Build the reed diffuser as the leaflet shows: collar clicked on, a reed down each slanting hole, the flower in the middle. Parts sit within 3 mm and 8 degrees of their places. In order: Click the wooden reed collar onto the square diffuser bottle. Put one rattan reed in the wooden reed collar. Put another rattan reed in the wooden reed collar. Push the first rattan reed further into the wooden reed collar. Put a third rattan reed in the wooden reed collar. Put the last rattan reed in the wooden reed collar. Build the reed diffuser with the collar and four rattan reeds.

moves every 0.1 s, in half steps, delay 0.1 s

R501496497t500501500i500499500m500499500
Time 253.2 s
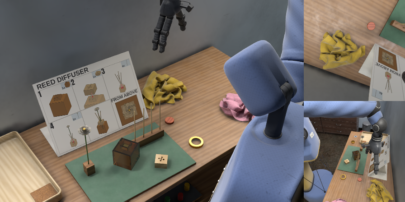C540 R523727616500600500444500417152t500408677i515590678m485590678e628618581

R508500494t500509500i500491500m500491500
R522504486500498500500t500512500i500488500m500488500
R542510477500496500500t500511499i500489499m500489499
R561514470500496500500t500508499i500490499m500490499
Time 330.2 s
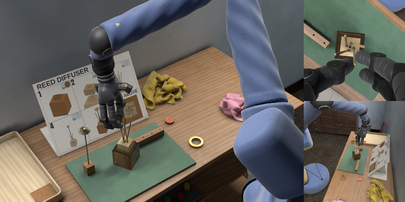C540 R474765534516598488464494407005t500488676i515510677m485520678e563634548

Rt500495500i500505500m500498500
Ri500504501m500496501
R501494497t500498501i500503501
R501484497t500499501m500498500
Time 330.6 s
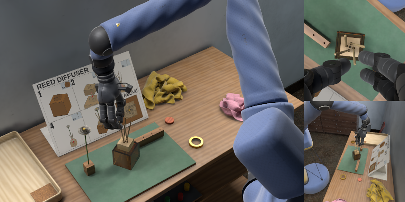C540 R474765534516598488464494407013t500482676i515516677m485519678e563634548

R497472499
R493456499
R484444494501498502500
R465450481505500506500
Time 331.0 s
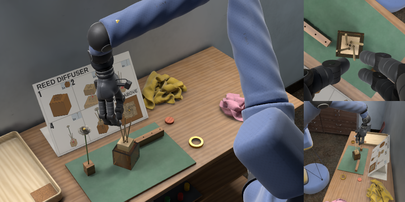C540 R473760534516598488463494407013t500481677i515517678m485517678e564632546

R445464466509500509500
R430474457510500513500
R425480455511500515500e464510499
R434482455509500516500e468524512
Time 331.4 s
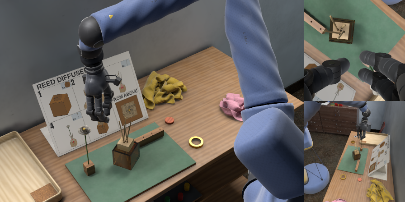C540 R459751527508600495464498407013t500481677i515517678m485517678e557628541

R447486465508502512500e472516506
R465492476504502509500
R482500484502500505500
R494502492
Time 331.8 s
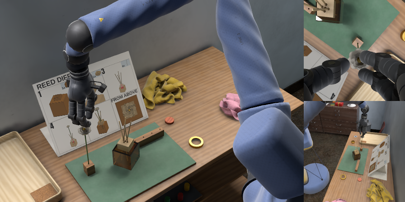C540 R448749521501600500463500407013t500481677i515517678m485517678e552629541

hold
hold
hold
Rt500499500i500501500m500501500
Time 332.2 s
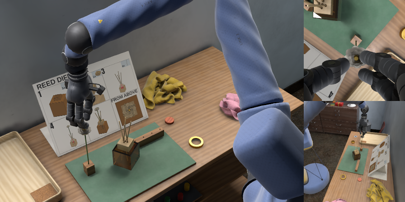C540 R447750521500600500464500407013t500481677i515517678m485517678e552629541

Rt500489504i500511504m500511504
Rt500470507i500533507m500533507
Rt500448504i500557503m500557503
Rt500442497i500560496m500560496
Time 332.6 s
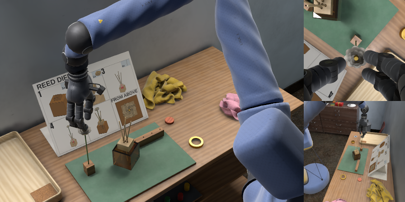C540 R447750520500600500464500407037t500470681i515529682m485529682e552629541

Rt500458494i500543493m500543493
Rt500477494
Rt500488496
hold
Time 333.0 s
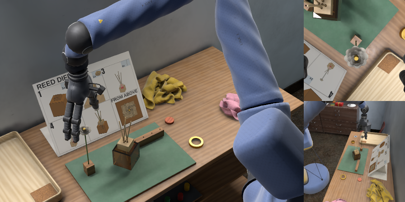C540 R447750521500600500464500407152t500413678i515588679m485588679e552629541

Rt500502500i500498499m500499499
Rt500507501i500490502m500491502
Rt500512504i500479506m500480506
Rt500513504i500477505m500478505
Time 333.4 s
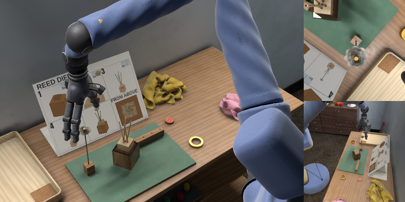C540 R447750521500600500464500407152t500411677i515586678m485587678e552629541

Rt500512503i500481503m500482503
Ri500488501m500489501
Rt500507501i500491500m500490500
Rt500508500i500492499m500491499
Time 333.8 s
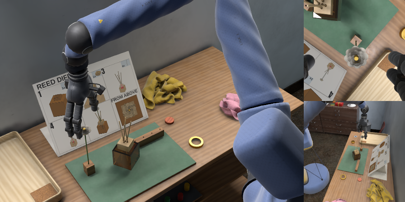C540 R447750521500600500464500407114t500426681i515562683m485564683e552629541

Rt500508500i500493499m500492499
Rt500509499i500493498m500493498
Rt500510499i500493498m500493498
Rt500512499i500493498m500493498
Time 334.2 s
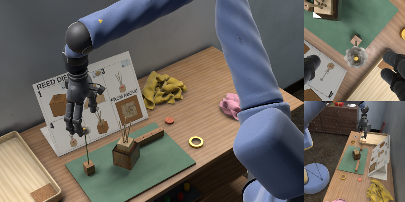C540 R447750521500600500464500407096t500435681i515553682m485554682e552629541

Rt500513497i500493497m500493497
R501498497t500497496i500499497m500502497
R501510497t500501497i500495491m500495493
R499524498t500508493m500495492
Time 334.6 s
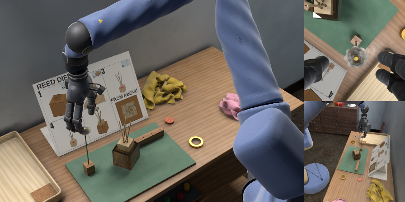C540 R447750521500600500464500407076t500448678i515545679m485546679e552629541

R499542498t500510496i500496493m500494493
R499554498t500511491i500498495m500497494
R500560500i500499497
R502556499t500505499i500498500m500497500
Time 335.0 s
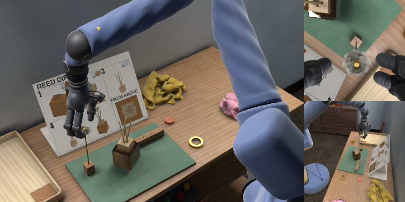C540 R447759521500600500464500407063t500455672i515540670m485541670e548633543

R503544497t500500499i500501500m500500499
R503530497t500501501i500498499m500498499
R503514497t500505499i500495498m500495498
R501502497t500499498i500501500m500501500
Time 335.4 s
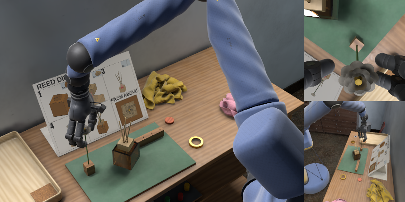C540 R447770521500600500464500407057t500459669i515539669m485539668e545637545

hold
hold
Rt500501497i500497494m500497494
Rt500512492i500489492m500489492
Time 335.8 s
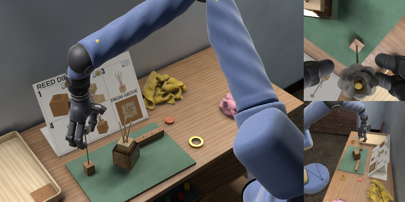C540 R447771521500600500464500407058t500459667i515539669m485539668e545638545

Ri500489493m500489493
Ri500490497m500490497
Rt500503498i500490499m500489499
Rt500502499i500494499m500495499
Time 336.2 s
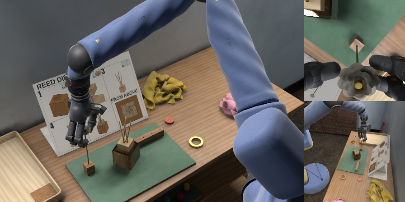C540 R447771521500600500464500407034t500470659i515527661m485527660e545638545

Rt500503500i500494500m500495500
Rt500505500i500495500m500496500
Rt500505500i500496500
Rt500505500
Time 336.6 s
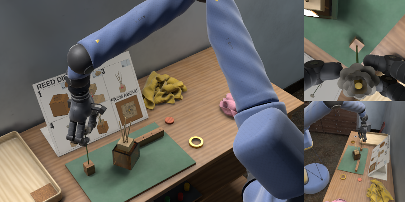C540 R447771521500600500464500407025t500473658i515520660m485521660e545638545

Rt500504500
Rt500504500
Rt500501499i500498499m500497499
Rt500502500i500499500m500499500
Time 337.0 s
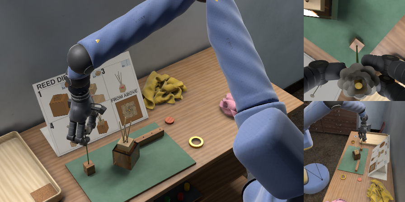C540 R447771521500600500464500407016t500479658i515518660m485518660e545638545

R503494497
R503486497i500501500m500501500
R503476497
R503472497m500501500
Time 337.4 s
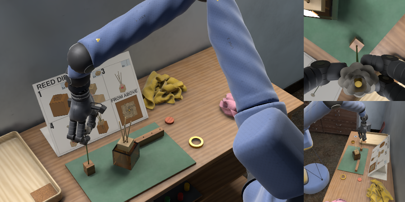C540 R447769521500600500464500407015t500480659i515518660m485517660e545637545

R502470495
R500458496
R501444497
R504432498
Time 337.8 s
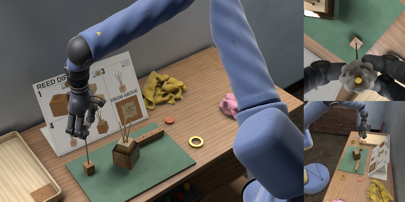C540 R447761521500600500464500407015t500480659i515518660m485518660e548634544

R506422499
R517414503e533476490
R530410508
R539404513
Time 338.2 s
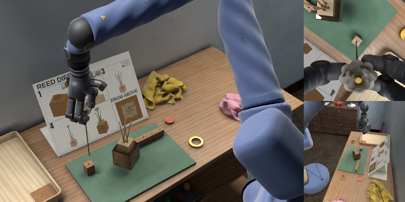C540 R450744522499600500464500407015t500480659i515518660m485518660e554628541

R544402515
R546400514
R546402514
R547408516
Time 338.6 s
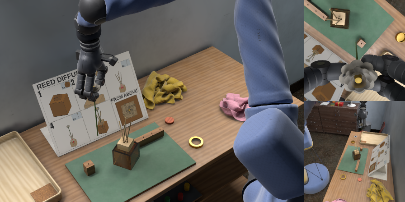C540 R460720526499600500464499407015t500480659i515518660m485518660e572619536

R552418518e551464468
R565446521e560466468
R576472527e569486488
R579498530e568508509
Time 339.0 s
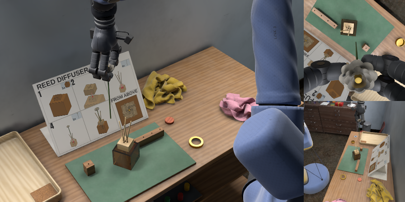C540 R474708531499600500464499407015t500480659i515518660m485518660e587613531

R576516532e566500496
R556520521e547494492
R532512508
R513506501
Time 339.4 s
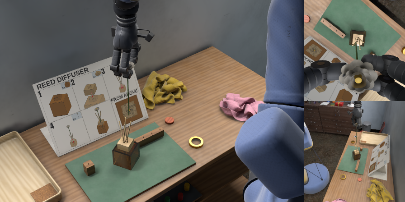C540 R486712536499600499464499407015t500480659i515518660m485518660e598613531

R504502498502500499500
hold
R503496497
hold
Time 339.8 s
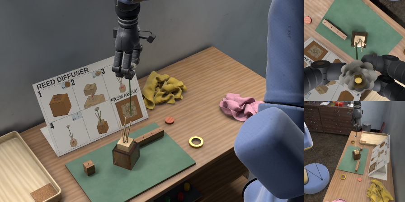C540 R487712537500600500464500407015t500480659i515518660m485518660e599613531

hold
hold
R490498493
R479502488501500502500
R474514486
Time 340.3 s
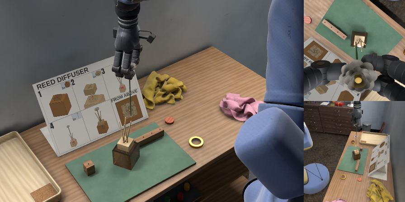C540 R486712536500600500464500407015t500480659i515518660m485518660e598613531

R475526489
R486542493
R498550496
R503544497
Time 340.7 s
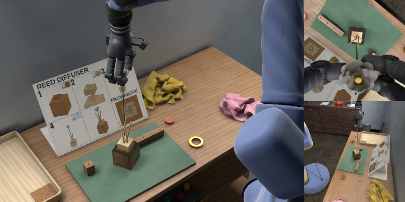C540 R481720535500600501464500407015t500480659i515518660m485518660e592616535

R503530497
R500512496
R500500496501500502500
hold
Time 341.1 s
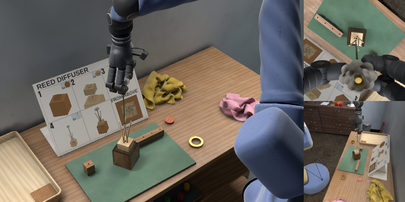C540 R481726535499600500464500407015t500480659i515518660m485518660e591618537

hold
hold
R503512497
R505528496
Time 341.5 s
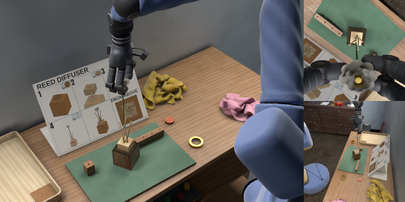C540 R481726535499600501464500407015t500480659i515518660m485518660e592619537

R505536496
R504536494
R506536493
R504534494
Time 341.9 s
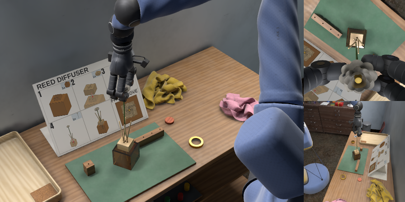C540 R481734534499600501464500407015t500480659i515518660m485518660e591622540

R503528497
R501520497
R503516497
R503520497
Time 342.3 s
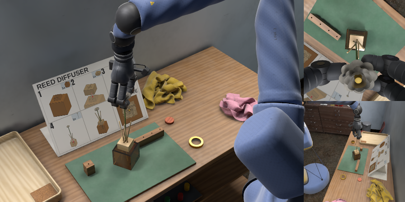C540 R482741534499600501464500407015t500480659i515518660m485518660e590625543

R501534497
R501550497
R500560500
R500562500498500501500
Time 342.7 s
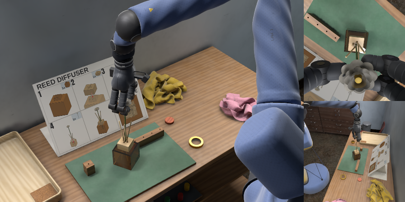C540 R482751534499600501464500407015t500480659i515518660m485518660e586630547

R503552497
R503536497
R502516495
hold
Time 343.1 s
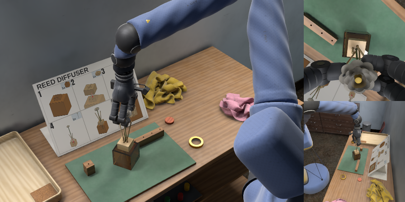C540 R482762534499600500464499407015t500480659i515518660m485518660e584634551

R501496497
hold
Rt500496500i500504500m500504500
Rt500487501i500513500m500513500
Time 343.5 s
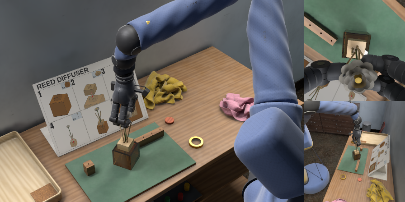C540 R482762534499600500464499407016t500480659i515518660m485518660e584635551

Rt500482504i500520507m500520507
Rt500484507m500517508
Rt500490505
Ri500504502m500504502
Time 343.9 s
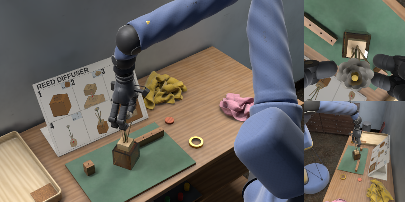C540 R482762534499600500464499407052t500462664i515537666m485537667e584635551

R501494497
R501484497
R501470497
R503450497t500499501
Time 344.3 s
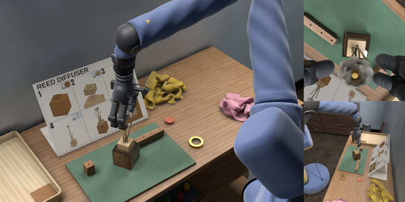C540 R481759534498600500464499407057t500460665i515539667m485539668e585633550

R505434496
R516424491
R531422486
R543432483
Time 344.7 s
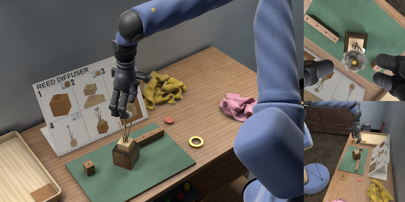C540 R485744532498600500464499407058t500459666i515539667m485539668e593628545

R546448481
R538462483
R525476487
R512488492
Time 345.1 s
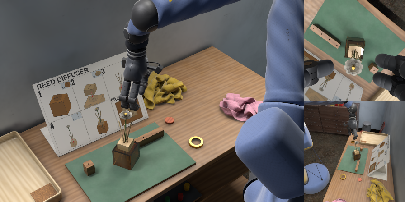C540 R492736530498600500464499407058t500459666i515539667m485539668e601626543

hold
hold
hold
hold
